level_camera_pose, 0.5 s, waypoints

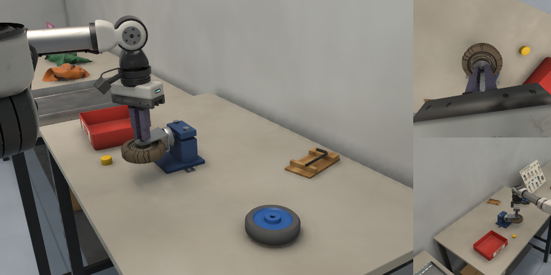R -160 363 899, 1 100 0, -86 1 51, 12. Base. Camera 473, -1 39 92, 100 4 0
R460591475501600500414501551012 B500500500

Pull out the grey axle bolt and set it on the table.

R460591475501600500420500440000
